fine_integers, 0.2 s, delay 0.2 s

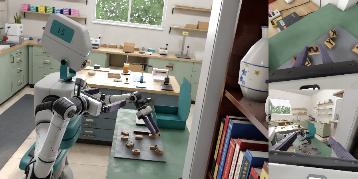R 330 -317 1330, 47 88 -7, 87 -48 -13, 128. L 583 238 940, 59 -31 -74, -46 -89 0, 44. Base. Camera 449 -1414 1704, -2 96 -29, 99 5 10
33035,-31699,132966,-16560,-8475,-14269,12800,58260,23819,94040,27016,-6639,10384,4392,0,0,0

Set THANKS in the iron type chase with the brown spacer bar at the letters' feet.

33033,-31670,132954,-16562,-8476,-14270,12800,56103,33296,96165,29310,-97,11200,3573,-2,-3,-2
